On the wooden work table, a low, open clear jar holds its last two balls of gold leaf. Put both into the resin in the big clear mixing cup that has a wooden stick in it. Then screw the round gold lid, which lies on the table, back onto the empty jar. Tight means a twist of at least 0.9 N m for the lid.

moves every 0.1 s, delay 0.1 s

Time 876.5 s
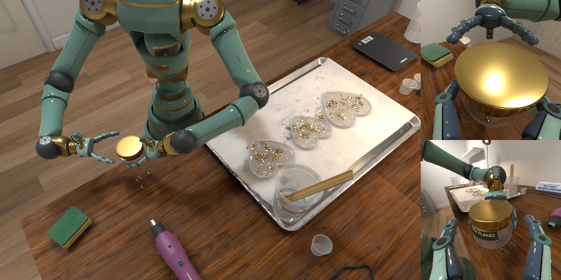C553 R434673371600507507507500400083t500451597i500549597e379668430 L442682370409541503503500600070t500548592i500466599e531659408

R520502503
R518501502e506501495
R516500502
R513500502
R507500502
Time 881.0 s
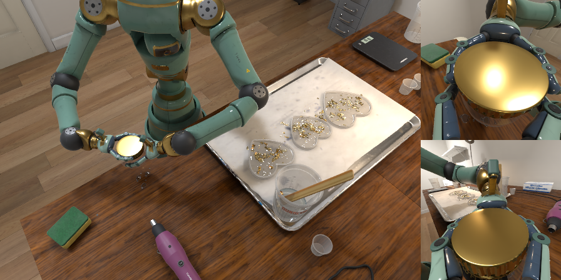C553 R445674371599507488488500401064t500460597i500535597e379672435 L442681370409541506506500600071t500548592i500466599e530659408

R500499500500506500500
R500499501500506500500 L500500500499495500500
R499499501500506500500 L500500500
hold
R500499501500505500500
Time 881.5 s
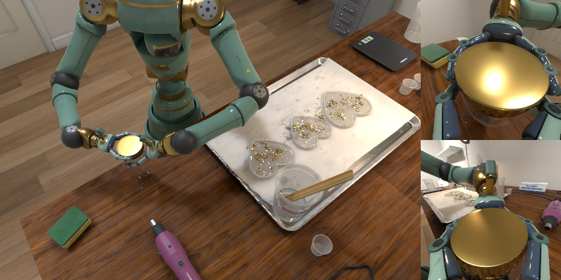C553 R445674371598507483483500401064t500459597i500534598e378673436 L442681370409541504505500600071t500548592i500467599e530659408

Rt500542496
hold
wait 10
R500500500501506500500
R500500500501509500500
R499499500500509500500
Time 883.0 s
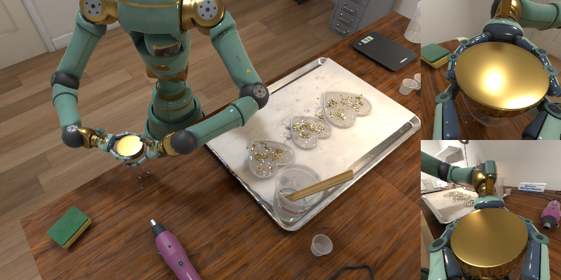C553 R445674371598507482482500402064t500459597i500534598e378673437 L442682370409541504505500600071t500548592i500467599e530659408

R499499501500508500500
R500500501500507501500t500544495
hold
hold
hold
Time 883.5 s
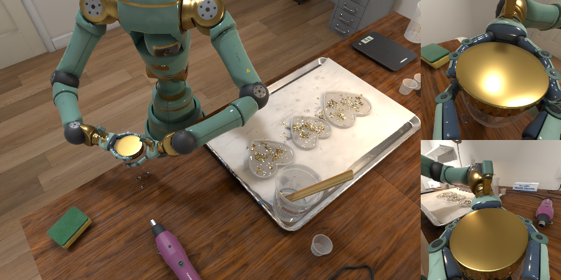C553 R445674371597507475475499403064t500459596i500533598e377674439 L442682370409541504505500600071t500548592i500467599e530659408

hold
R499499500501500500500t500522502i500465492
R499499501501496500500t500500501i500500501
R500500501500495500500t500498500i500502500
R500499501500494500500t500497500i500503500
R500499502500495500500t500493500i500510500
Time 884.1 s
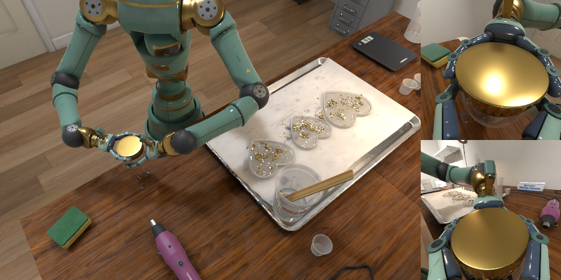C553 R445675371598507482482500402070t500456596i500537598e378673437 L442682369409541503503500600070t500548592i500466599e531659408

R500499502500496500500i500512499
Ri500511498 L500499501500500500500
R498499501t500500501i500504499
R491499502i500500499 L500499501500501500500
R481498503t500501500i500499500 L501499501
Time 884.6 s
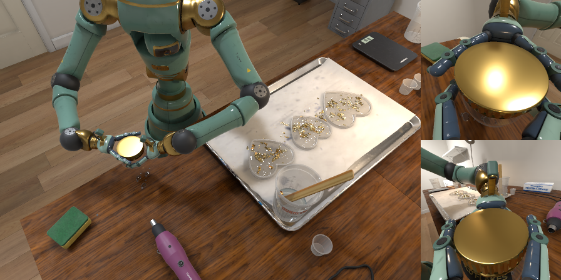C553 R444674371599507489489500401083t500449596i500550597e378672435 L442682369409541502502500600070t500548592i500466599e531659408

R469497505e485492507 L507498498500498500500
R461495506501502501500 L516497495500494500500
R461492506502507505500 L527497489500489500500
R464489506504512509500 L535497483500483500500
R471486505506516511500 L535498480500477500500
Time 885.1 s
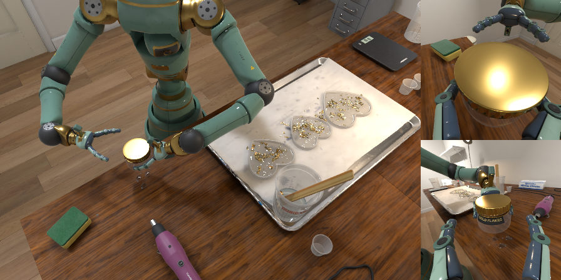C553 R428673373598510484484501401083t500450596i500550596e369668441 L449681366409541494493500600070t500548592i500466599e536658411

R477485504506519512500 L532501479500472499500
R482487503506517512500 L527501480500473500500e515482504
R484489503505515511500 L523501483500476500500e510485502
R485489503505515510500 L521501484500478500500e505504508
R484487504505516511500 L522500482500475501500
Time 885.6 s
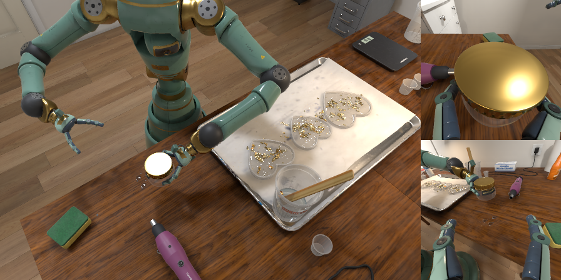C553 R415666374584534458454504411083t500450596i500550597e356655451 L466682354422542454449500586070t500548592i500466599e546650416

R483486503506517511500 L525501479500471500500
R485488503505515510500 L528501477499469500500
R488491502504512507500 L529502476499468500500
R494495502502506504500 L529502476500468500500
L529503476500468500500
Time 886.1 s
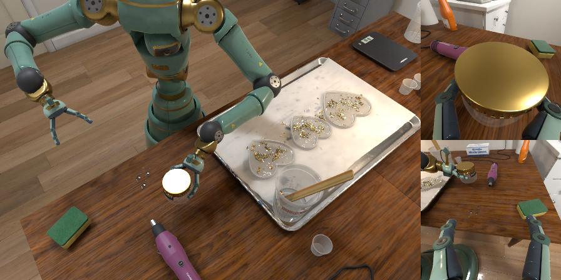C553 R406661375562552441431501428083t500450596i500550597e350642456 L480683342456541420413500549070t500548592i500466599e541666424

L529509476500471500500e473519496
L527516478500475499500e475514494
L522523483500483499500e479511496
R500499501 L517527488500491500500e484508498
L511523493500496500500e490505499
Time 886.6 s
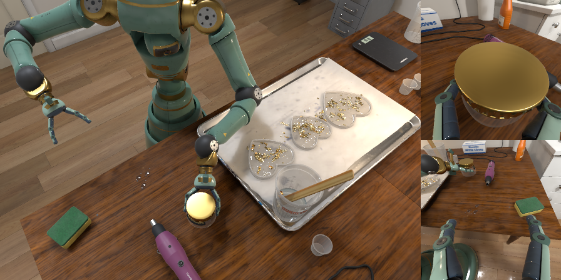C553 R405660375560553441430500429083t500450596i500550597e350642456 L496690329498542409400500502070t500548592i500466599e528676423

L507516496
L503508499
hold
hold
hold
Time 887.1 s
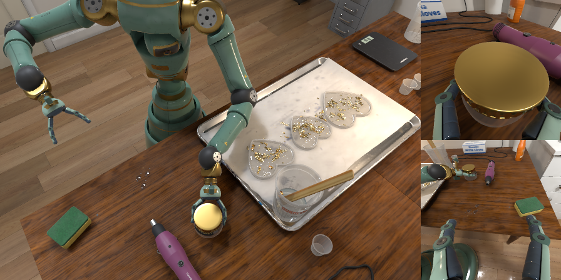C553 R405660375560553441430500429083t500450596i500550597e350642456 L499698327501542409400500498070t500548592i500466599e526678423

L501500500
L501502500502500500500
L500503501
L500503501501500500500
L500504501
L500503501
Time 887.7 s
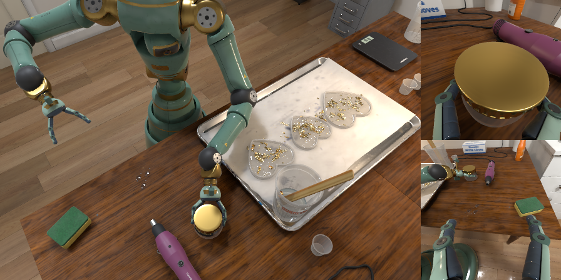C553 R405660375560553441430500429083t500450596i500550597e350642456 L499699327501544410400500498070t500548592i500466599e525677423

L501503501
L501505501
L500499501
hold
hold
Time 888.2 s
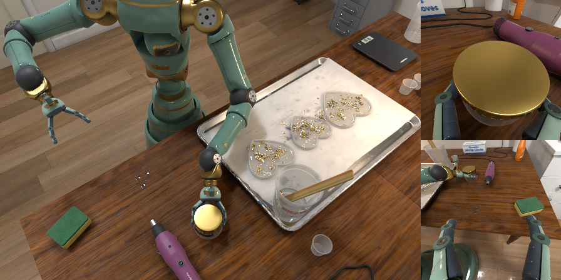C553 R405660375560553441430501429083t500450596i500550597e350642456 L499700327501544410400500498070t500548592i500466599e525678423

hold
hold
hold
Lt500454497i500540486
Lt500481504i500513500
Lt500502499i500499500
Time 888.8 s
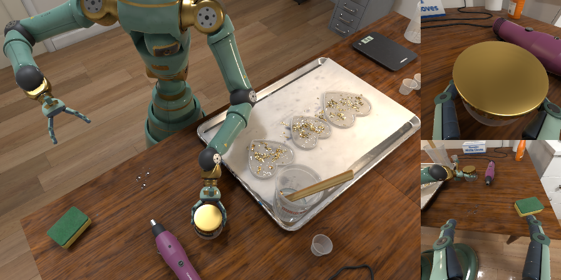C553 R405660375560553441430500429083t500450596i500550597e350642456 L499700327501544410400500499071t500546593i500464598e525678423

Lt500507497i500501501
Lt500509497i500499502
Lt500509500i500491500
Lt500503503i500490499
L501499501t500497504
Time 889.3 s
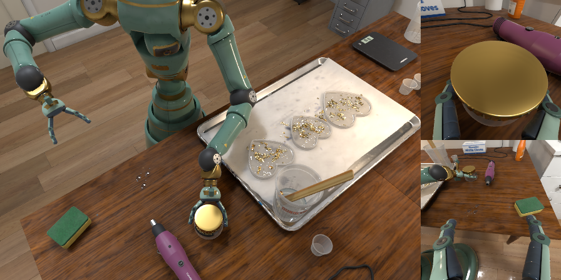C553 R405660375560553441430500429083t500450596i500550597e350642456 L499700327501544410400500499083t500556592i500456599e525678423

Lt500494504i500497499
hold
Li500499499
Lt500498500
Lt500499500
L499499501
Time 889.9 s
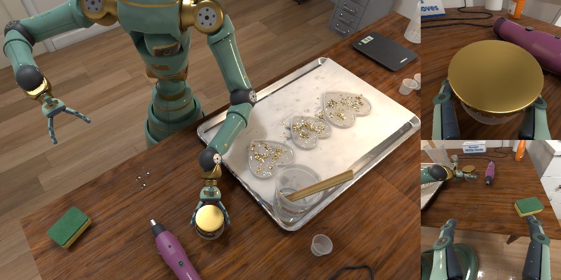C553 R405660375560553441430500429083t500450596i500550597e350642456 L499700327501544410400500499083t500550596i500451597e525678423

L498499501
L497499501
L498498502
L499494510
L500490519
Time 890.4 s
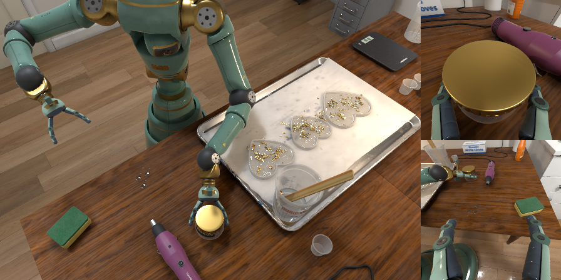C553 R405660375560553441430500429083t500450596i500550597e350642456 L498699327501544410400500499083t500550596i500451597e524678423

L500485527
L501477530502500500500
L500464526506500500500e521488502
L500453521510500500500e520480490
L500450518511501500500e514479484
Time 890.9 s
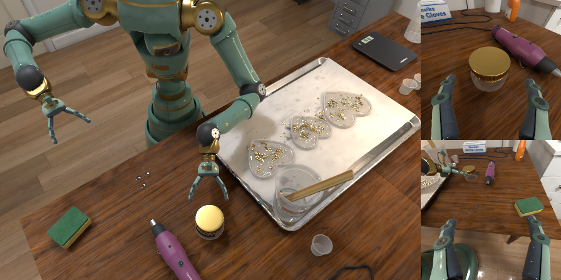C553 R405660375560553441430500429083t500450596i500550597e350642456 L498686341501549413400500498083t500550596i500451597e533677429

L500454515511501500500e508482483
L500466511508501500500e503486485
L500478507505500500500
L501489503
hold
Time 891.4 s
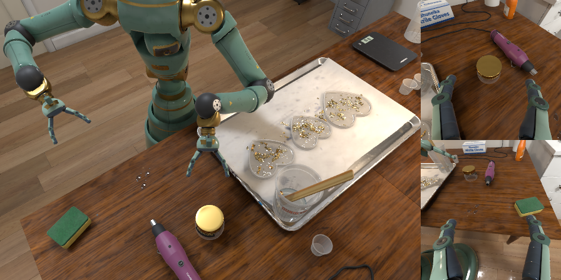C553 R405660375560553441430500429083t500450596i500550597e350642456 L498668347501561421400501500083t500550596i500451597e538668422

hold
L500500501
hold
hold
hold
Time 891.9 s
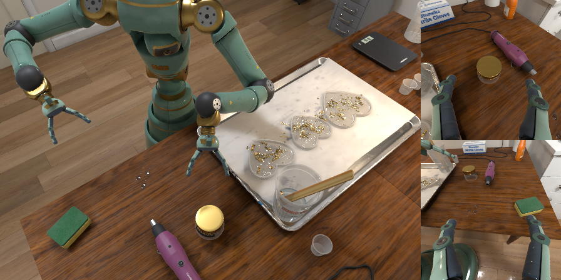C553 R405660375560553441430500429083t500450596i500550597e350642456 L498668347501562421400500499083t500550596i500451597e537668422

hold
hold
hold
hold
hold
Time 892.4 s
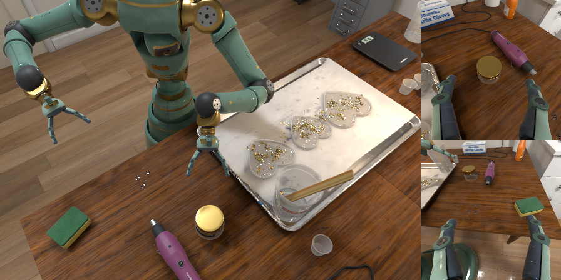C553 R405660375560553441430500429083t500450596i500550597e350642456 L498668347501562421400500499083t500550596i500451597e537668422

done
